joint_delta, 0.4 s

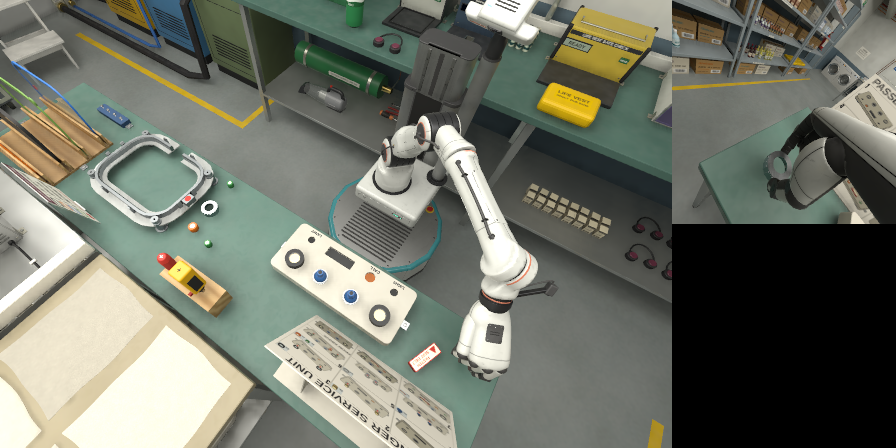R joints -45 28 63 -32 63 8, 605 517 65, 1 1 -100, 90 44 1, 29, tips 21 31 177, 21 100 178, 9 62 93, -14 57 83, -30 57 75. Torso joints 272. Base. Camera 902 294 926, -41 -28 -87, -58 81 1

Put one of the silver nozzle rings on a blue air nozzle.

R579410585560491403485t501518497i502482496m500502496r499503496l500502497 B500500500
